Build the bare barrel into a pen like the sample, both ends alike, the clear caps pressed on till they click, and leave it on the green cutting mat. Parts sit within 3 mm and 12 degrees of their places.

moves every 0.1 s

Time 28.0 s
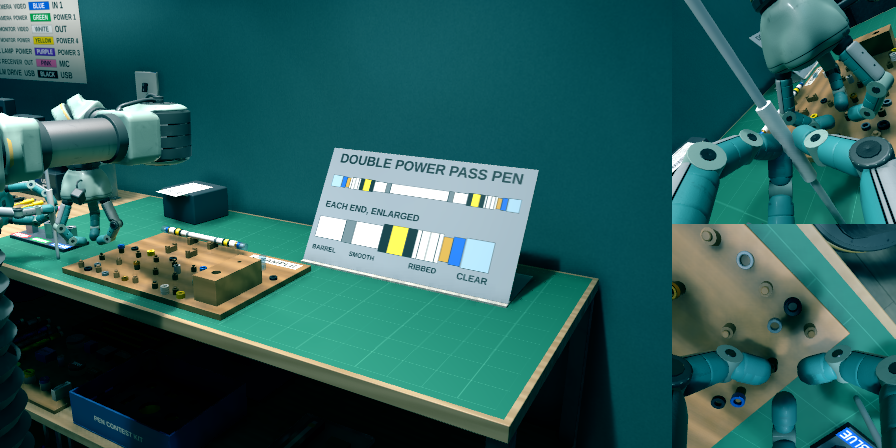C517 R381600544500600500404500527022t500481633i516510633m484510633e432539495 L356587558600502503503500400005t500515647i506494643m495494643e233559545

R532460473500477500500
R535459471500477500500
R536460470500477500500
R536460470500477500500
R536460470500477500500
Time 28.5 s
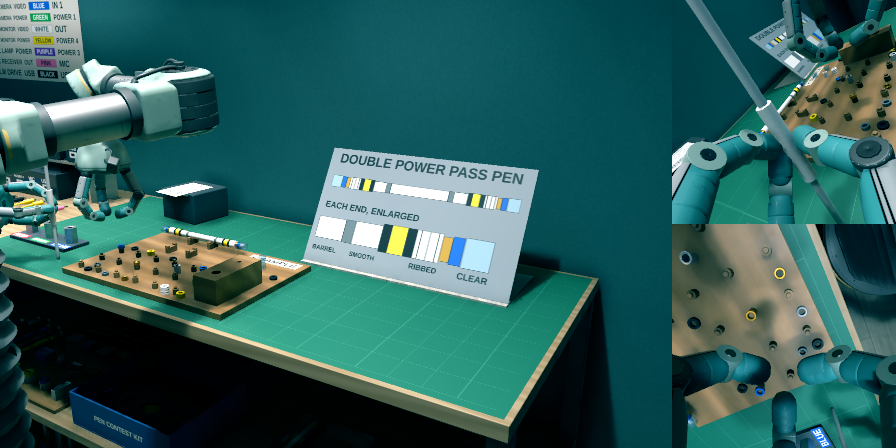C517 R395584533500600500400500495022t500481633i516510633m484510633e445526483 L356587558600502503503500400005t500515647i506494643m495494643e233559545

R536459470499477500500
R536460470499477500500
R536461470499477500500
R537468469500478500500
R537476469500481500500
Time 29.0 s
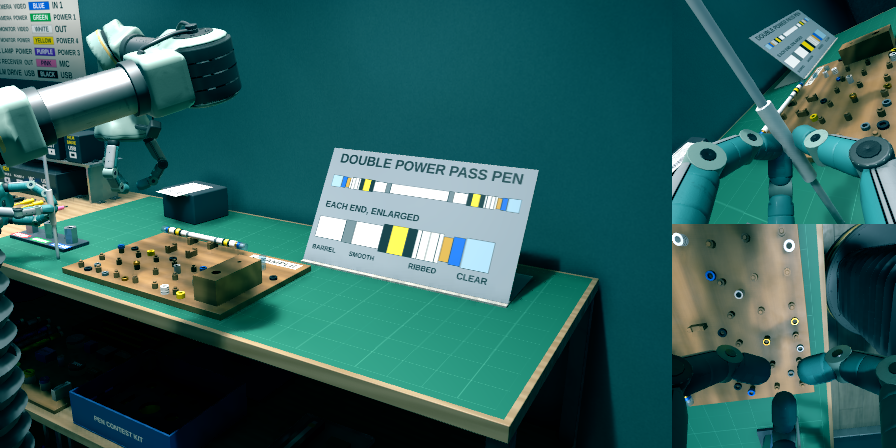C517 R410569521500600500407500463022t500481633i516510633m484510633e455514467 L356587558600502503503500400005t500515647i506494643m495494643e233559545

R529493476500487500500
R518507484
R508512492
hold
hold
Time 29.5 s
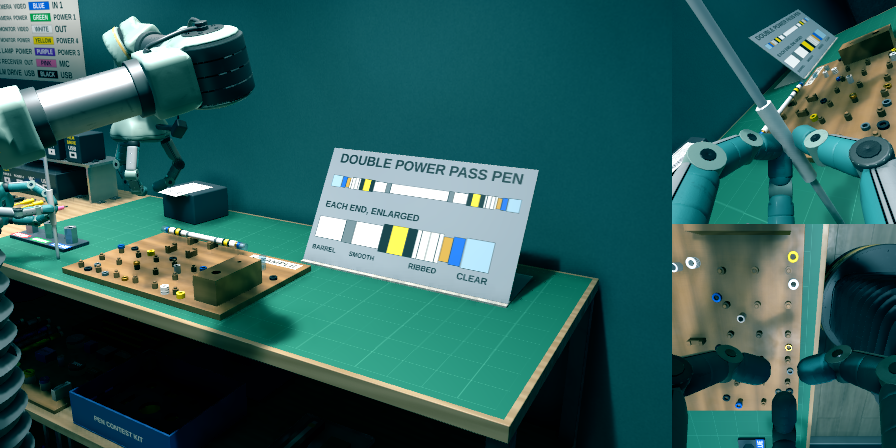C517 R418569515500600500412500452022t500481633i516510633m484510633e460514458 L356587558600502503503501400005t500515647i506494643m495494643e233559545

hold
hold
L504497496
L508495494
L515491490
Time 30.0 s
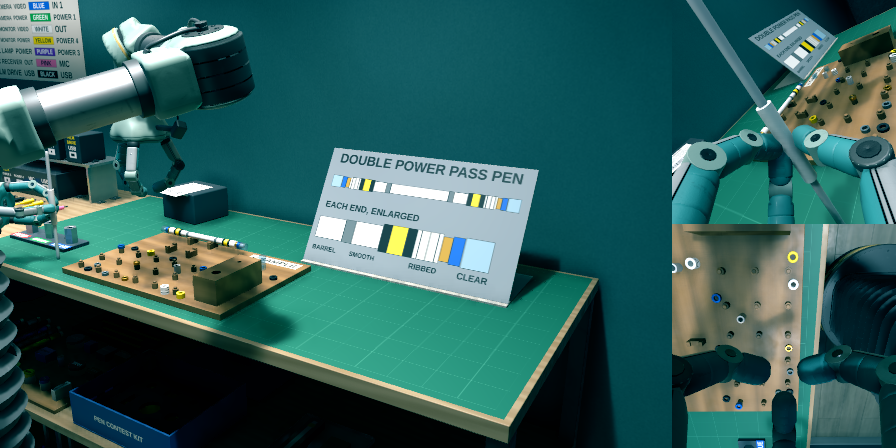C517 R418569515500600500412500452022t500481633i516510633m484510633e460514458 L357586557600502503503500400005t500515647i506494643m495494643e233560545

L519489487
L520489487
L518490487e511525497
L516490488e511522498
L516489487e513509505
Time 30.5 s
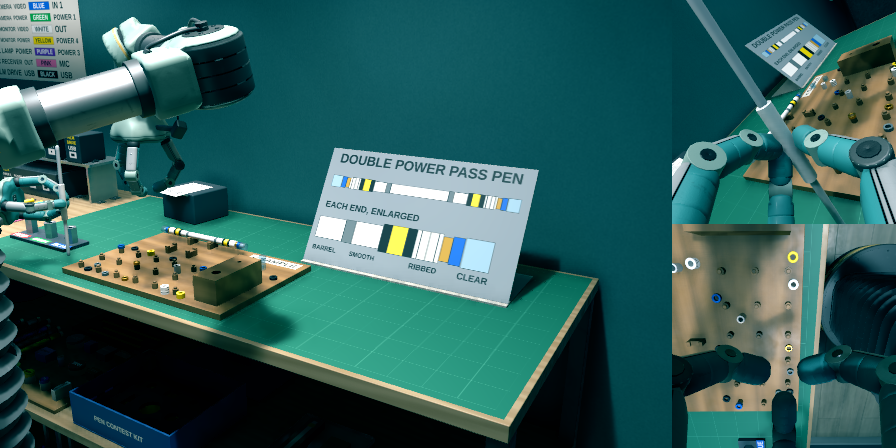C517 R418569515500600500412500452022t500481633i516510633m484510633e460514458 L365583552600502503503500400005t500515647i506494643m495494643e237568545

L519487485e520491517
L527484482e530478528
L533483480e540471534
L536483478e546474532
L535486478500500501500e546480527
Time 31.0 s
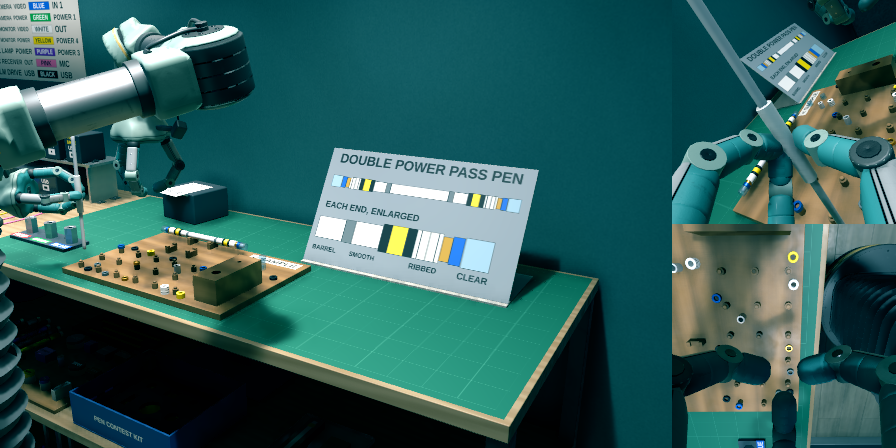C517 R418569515500600500412500452022t500481633i516510633m484510633e460514458 L377577545600502503503501400005t500515647i506494643m495494643e249562554

L529496481e539493518
L522507485
L512513491
L505513495
L501508498
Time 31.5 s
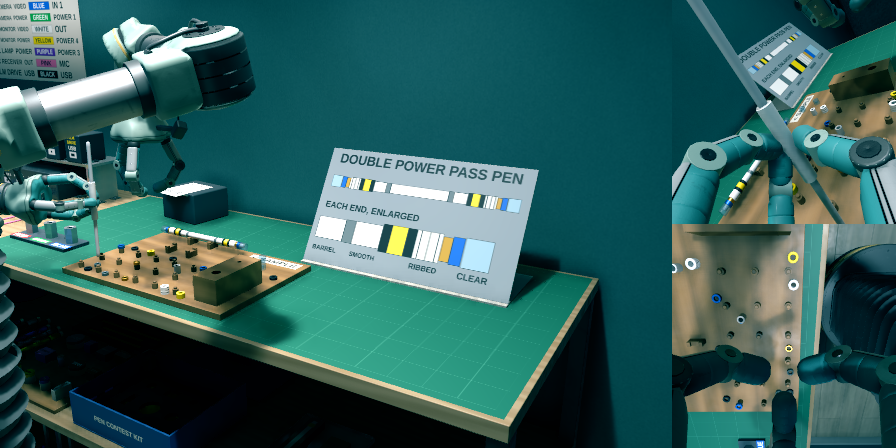C517 R418569515500600500412500452022t500481633i516510633m484510633e460514458 L384580541600502503503500400005t500515647i506494643m495494643e260562559

L500504498
hold
hold
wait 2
L498500498
L496501498
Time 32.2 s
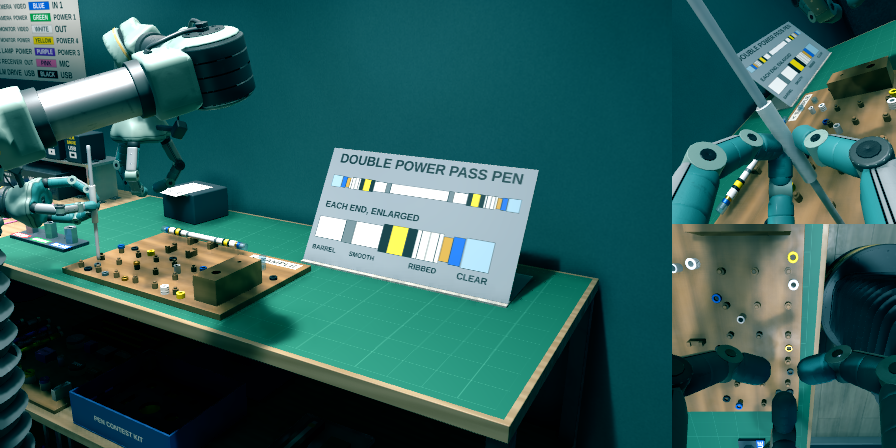C517 R418569515500600500412500452022t500481633i516510633m484510633e460514458 L384581540600502503503500400005t500515647i506494643m495494643e260563558

L496503498
L498503498
L499504498
L500505499
L500506499
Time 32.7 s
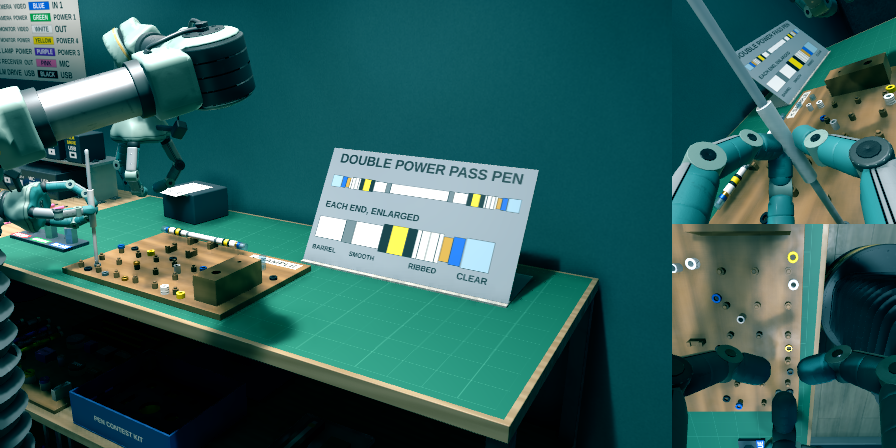C517 R418569515500600500412500452022t500481633i516510633m484510633e460514458 L383583540600502503503500400005t500515647i506494643m495494643e259565558

L500506499
L500505499
L499505499
L500498499
hold
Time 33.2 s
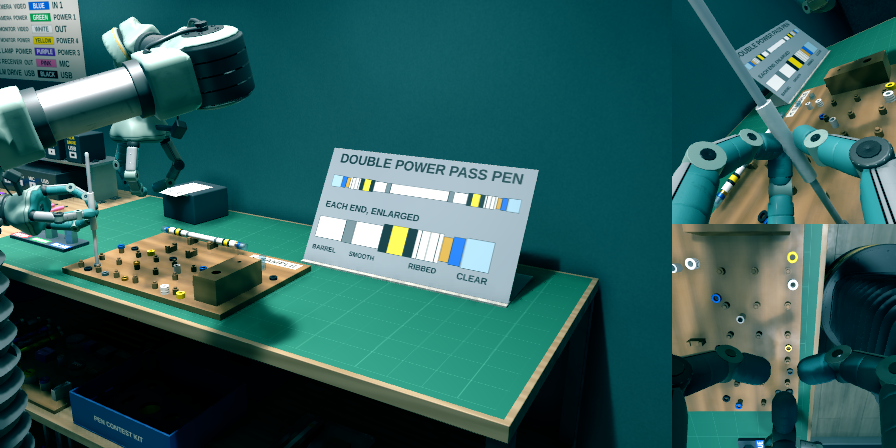C517 R418569515500600500412500452022t500481633i516510633m484510633e460514458 L383584540600502503503500400005t500515647i506494643m495494643e259566557

L500498499
hold
hold
hold
Rt500501500i499499500m501499500 L499498499
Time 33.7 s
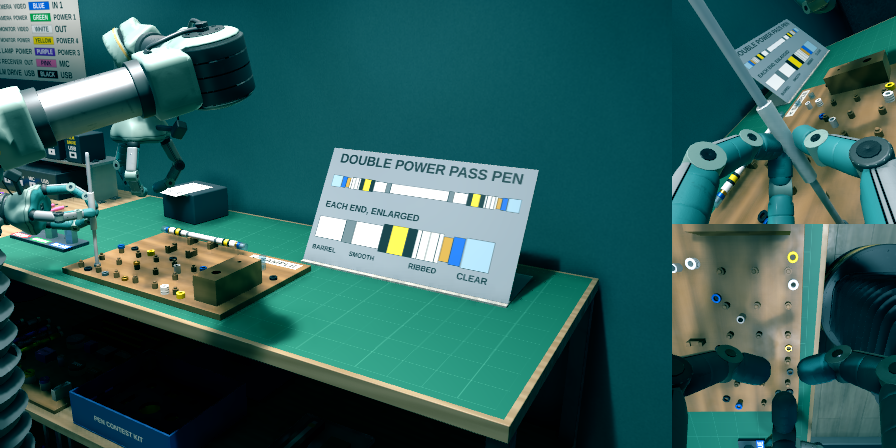C517 R418569515500600500412500452022t500481633i516510633m484510633e460514458 L383584540600502503503500400005t500515647i506494643m495494643e259566557

Rt500503499i496498498m504498498 L500497499
Rt500501500i499500500m501500500 L501497501
Ri499500500m501500500 L503497502
Ri501500501m499500501 L506498504
L508498505
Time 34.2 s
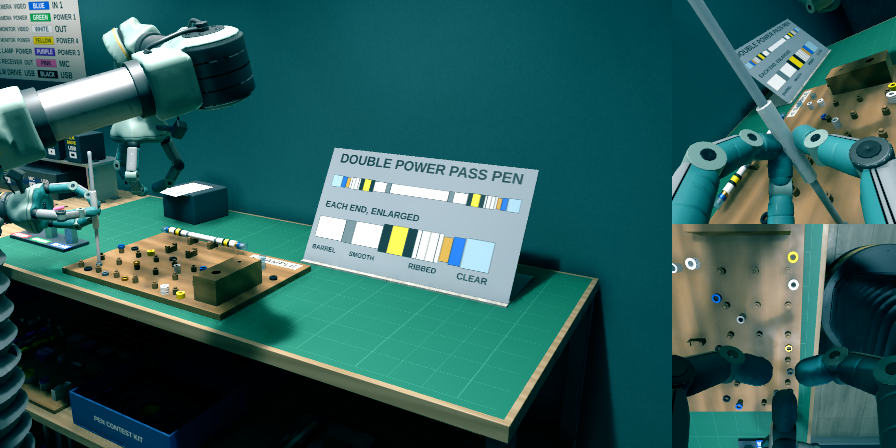C517 R418569515500600500412500452018t500482633i515509633m485509633e460514458 L384584541600502503503500400005t500515647i506494643m495494643e260565558

L507499505
L505499504
L503498501
L501496500
L500490499
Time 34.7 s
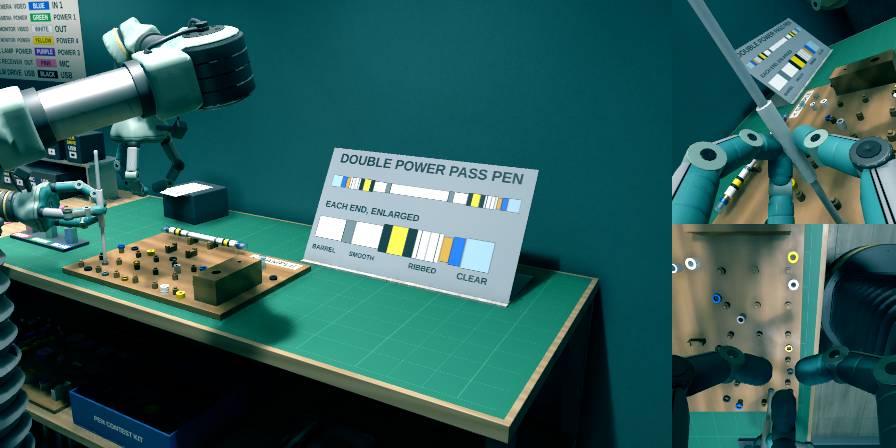C517 R418569515500600500412500452019t500482633i515509633m485509633e460514458 L386583543600502503503500400005t500515647i506494643m495494643e262565558

R499500500500499500500 L499485499
R493504505500495500500 L498481500
R485511512500491500500 L495482501
R474521522500486500500 L486487506
R464528529500484500500 L475494511
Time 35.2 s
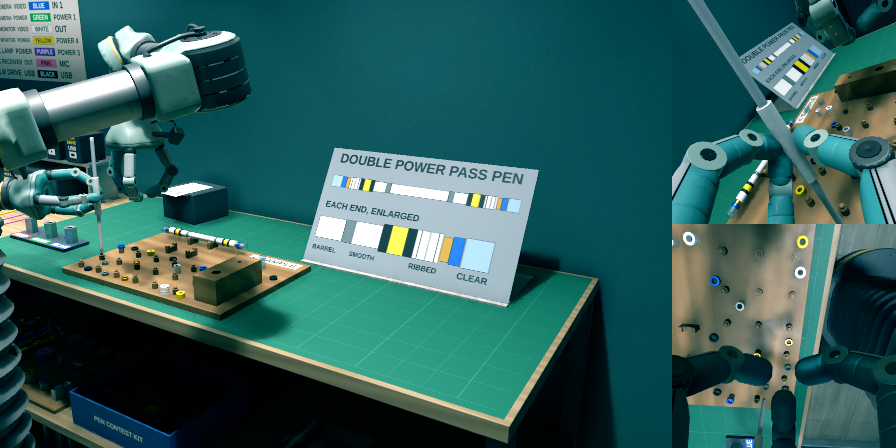C517 R413574519500600500418500443019t500482633i515509633m485509633e458515463 L384577544600502503503500400005t500515647i506494643m495494643e260560559

R458533535500482500500 L463500518
R457533535501483500500 L456504521499500499500
R466527528501486500500 L461505519
R476520519501490500500 L471504513500500500500
R485514512501493500500 L481502508
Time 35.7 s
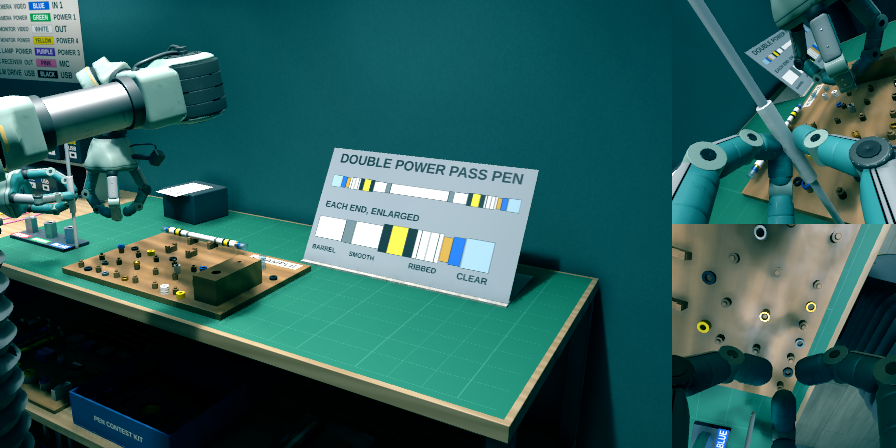C517 R398586532500600500431500428019t500482633i515509633m485509633e447522480 L369579551600502503503500400005t500515647i506494643m495494643e242564550

R488512509501495500500 L486501505e484515484
R489511509500495500500 L486501506e486515484
R488510510500495500500 L486502507e488502491
R486514511500494500500 L483503508e490484499
R482526515501491500500 L479505510e489470504
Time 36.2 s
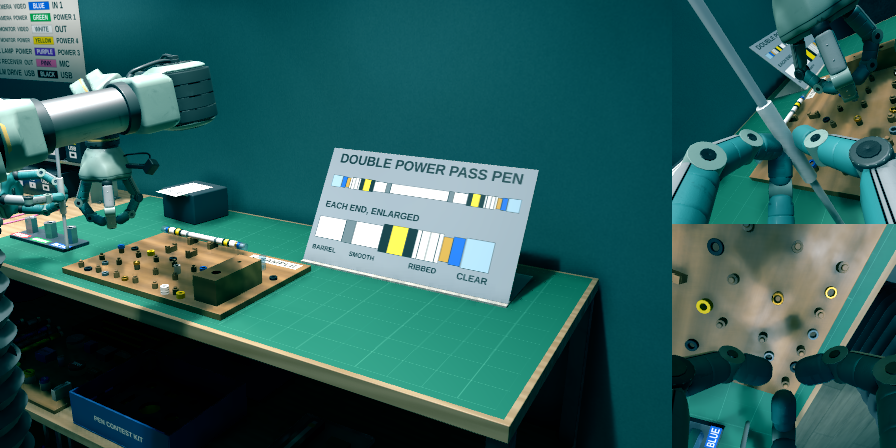C517 R393591536500600500437500422019t500482633i515509633m485509633e443525485 L362580555600502503503500400005t500515647i506494643m495494643e236566545

R480537517501490500500 L476507510e489468504
R483539514501492500500 L480510508
R489532508 L487511504
R496518502 L494508500
R499507499
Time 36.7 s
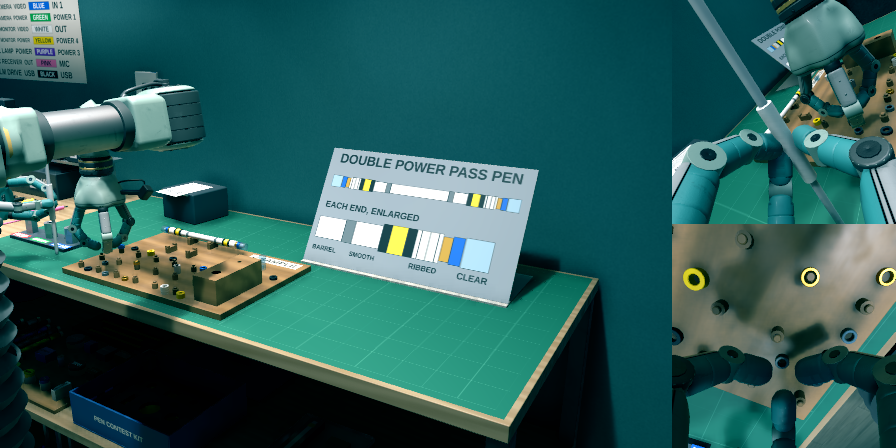C517 R388604541500600500444500417019t500482633i515509633m485509633e437534491 L356585558600502503503500400005t500515647i506494643m495494643e232558545

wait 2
R500499499
hold
L501499499
L501501498499500500500
L501502498
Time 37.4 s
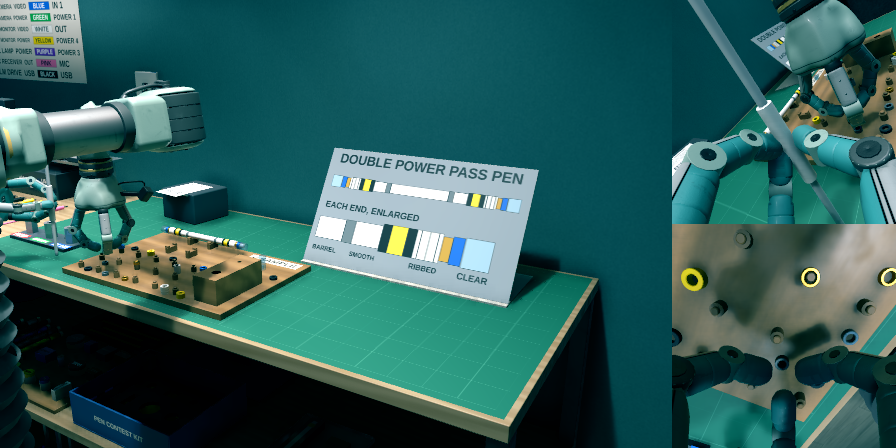C517 R388605541500600500443500418019t500482633i515509633m485509633e437535491 L356585558600502503503499400005t500515647i506494643m495494643e232558545

L501503498
L501503498
L501503498
L500503498
L500503498
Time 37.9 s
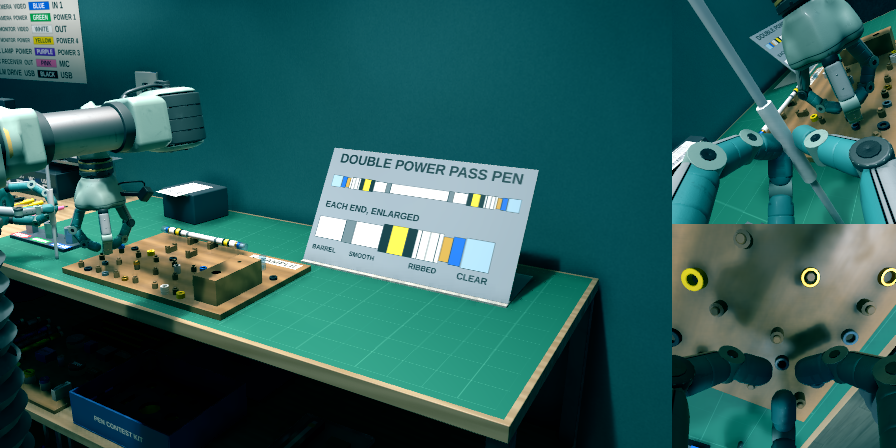C517 R388605541500600500443500418019t500482633i515509633m485509633e437535491 L356587558600502503503499400005t500515647i506494643m495494643e233559545

L500503498
L500504498
L500498499
hold
hold
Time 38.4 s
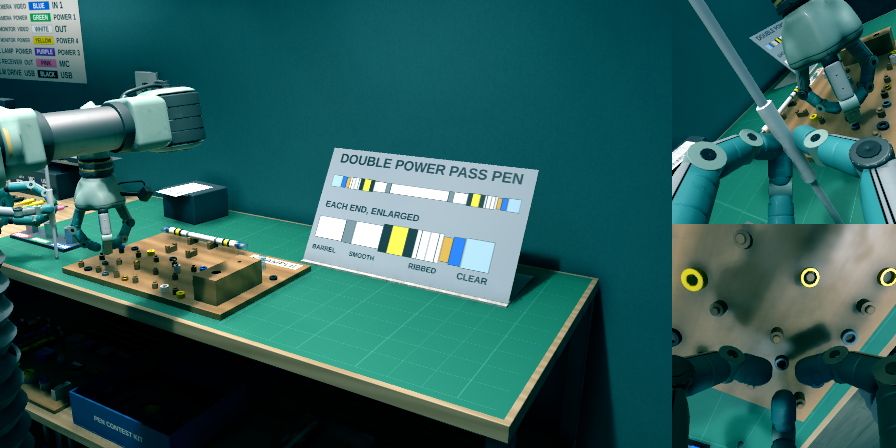C517 R388605541500600500443500418019t500482633i515509633m485509633e437535491 L356587558600502503503499400005t500515647i506494643m495494643e233559545

hold
hold
hold
R499498500t500499500i501501500m499501500 L501501498
R497500501 L501502498
R497504501 L501503498
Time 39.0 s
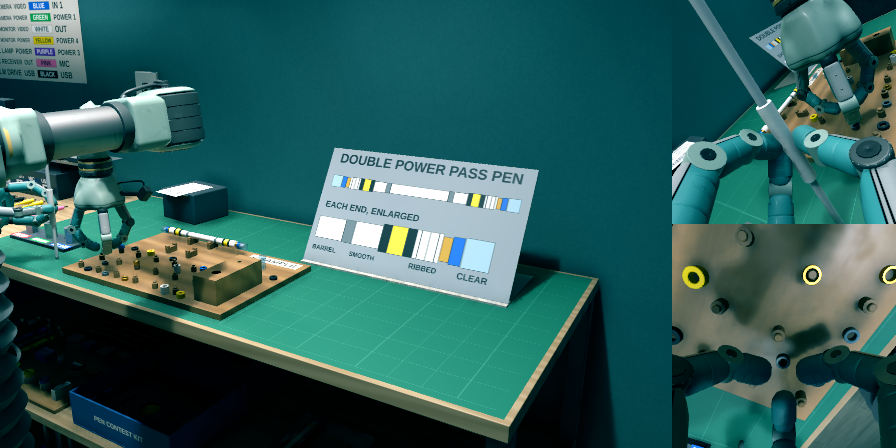C517 R387605541500600500443500417020t500481633i516509633m484509633e436535492 L356587558600501503503499400005t500515647i506494643m495494643e233559545

R498510500
R500515499 L500502499
R501516499
R501515499
R500512499
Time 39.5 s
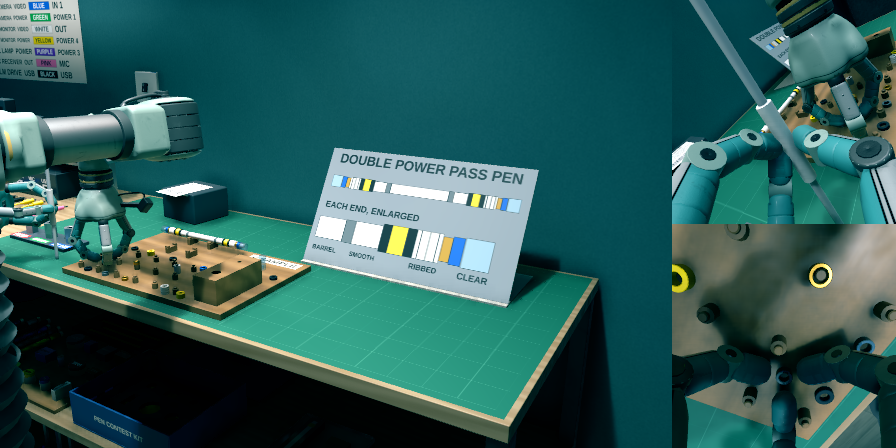C517 R387611542500600500443500418021t500481633i516509633m484509633e436538492 L356587558600501503503499400005t500515647i506494643m495494643e233559545

R500507499
hold
hold
R500501499t500505500i496498500m504498500
hold
Rt500505500m504497500
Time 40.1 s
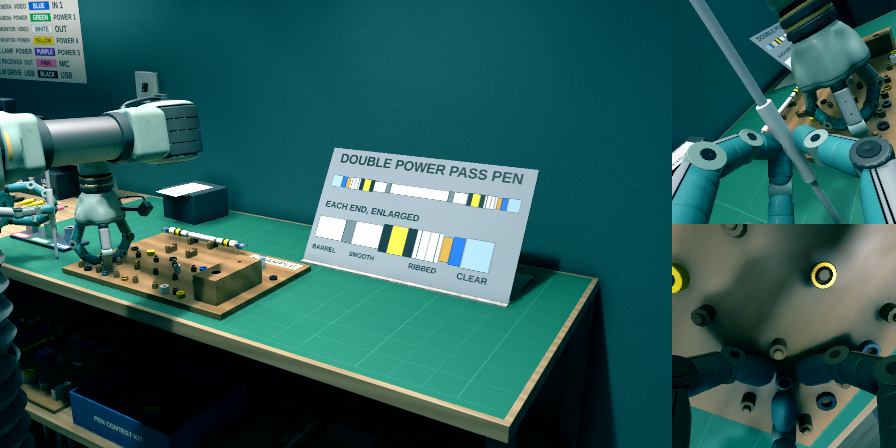C517 R387612542500600500444500417016t500485633i514508633m486508633e436540492 L356587558600501503503499400005t500515647i506494643m495494643e233559545

R501501499t500504500i496498500m504497500
Rt500501500i498499500m502499500
Rt500505497i492495495m508495495
Rt500510493i486492489m514492489
Rt500511492i485491488m514492488
